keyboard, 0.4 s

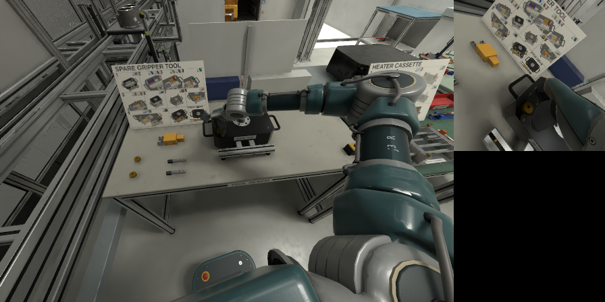R -32 467 474, -2 100 0, -47 -1 88, 17, tips 13 24 124, 16 68 126, 7 45 70, -10 42 62, -22 41 56. Base. Head -17 52. Camera 1421, 0 79 61, 100 0 0

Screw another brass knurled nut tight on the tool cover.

> d1 x14 thumb -11 11 0 index 11 -10 0
